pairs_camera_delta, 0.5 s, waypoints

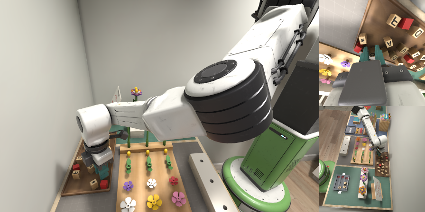R -203 232 517, -9 87 49, -72 -39 57, 21. Base. Camera 508, 8 -87 -49

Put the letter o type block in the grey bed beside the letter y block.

position x=+0 y=+0 z=+0 grip=-8
